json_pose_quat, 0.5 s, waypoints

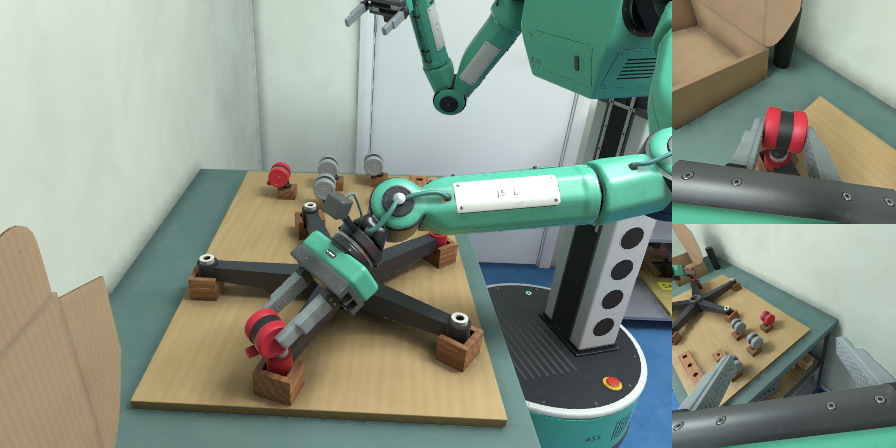R 486 -301 343, 75 49 -45, 57 -82 6, 110. L 835 540 120, 80 31 -51, 36 -93 0, 41. Base. Camera 884 1048 537, -20 -85 -48, -97 23 1
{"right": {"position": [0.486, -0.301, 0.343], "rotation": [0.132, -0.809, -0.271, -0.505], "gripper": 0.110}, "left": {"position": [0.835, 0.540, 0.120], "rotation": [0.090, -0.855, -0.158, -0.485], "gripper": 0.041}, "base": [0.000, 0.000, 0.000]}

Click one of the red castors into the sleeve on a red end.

{"right": {"position": [0.488, -0.300, 0.342]}, "left": {"position": [0.836, 0.539, 0.119], "rotation": [0.089, -0.859, -0.158, -0.479], "gripper": 0.054}, "base": [0.000, 0.000, -0.001]}
